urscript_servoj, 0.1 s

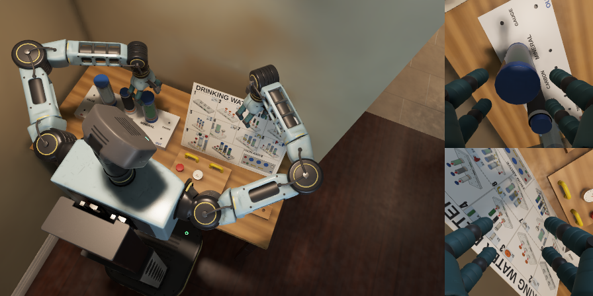R joints 118 55 -103 103 -72 96 79, 461 -243 311, 0 0 -100, -85 52 -1, 51, tips 19 -34 131, 19 33 131, -19 34 131, -19 -33 131. L joints 111 47 -108 112 -77 83 -141, 437 166 223, 0 0 -100, -92 38 0, 61, tips 19 39 131, 19 -38 131, -19 -39 131, -19 38 131. Torso joints 681. Base. Camera -152 -295 1322, 41 9 -91, 37 -92 8
servoj([2.0652, 0.9578, -1.7976, 1.7927, -1.2646, 1.6831, 1.3720]) # right
rq_move(138) # right
set_thumb([0.019, -0.034, 0.131]) # right
set_index([0.019, 0.033, 0.131]) # right
set_middle([-0.019, 0.034, 0.131]) # right
set_ring([-0.019, -0.033, 0.131]) # right
servoj([1.9370, 0.8246, -1.8770, 1.9479, -1.3519, 1.4486, -2.4631]) # left
rq_move(116) # left
set_thumb([0.019, 0.039, 0.131]) # left
set_index([0.019, -0.038, 0.131]) # left
set_middle([-0.019, -0.039, 0.131]) # left
set_ring([-0.019, 0.038, 0.131]) # left
set_torso([0.681])
set_base([0.000, 0.000, 0.0000])

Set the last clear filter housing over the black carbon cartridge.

servoj([2.0666, 0.9574, -1.7975, 1.7931, -1.2645, 1.6852, 1.3727]) # right
rq_move(137) # right
set_index([0.019, 0.035, 0.131]) # right
set_middle([-0.019, 0.033, 0.131]) # right
set_ring([-0.019, -0.034, 0.131]) # right
servoj([2.0222, 0.7527, -1.8402, 1.9992, -1.2537, 1.4788, -2.0202]) # left
rq_move(117) # left
set_thumb([0.019, 0.038, 0.131]) # left
set_index([0.019, -0.039, 0.131]) # left
set_ring([-0.019, 0.039, 0.131]) # left
